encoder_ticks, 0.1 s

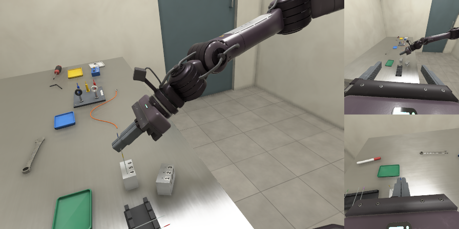R joints 74 -1 -91 52 -20 -18 -93, 707 187 98, 66 52 -54, 62 -78 0, 0. L joints 92 129 -86 106 -38 63 -125, 356 494 322, 71 -66 -24, -69 -71 -11, 110. Torso joints 690. Camera 430 529 397, 33 -81 -49, -94 -33 -9
2886,2032,1013,2641,1822,1839,986,0,3099,3521,1069,3250,1620,2765,623,110,690

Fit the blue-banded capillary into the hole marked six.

2884,2032,1011,2638,1825,1841,985,2,3099,3521,1069,3250,1620,2765,623,110,690
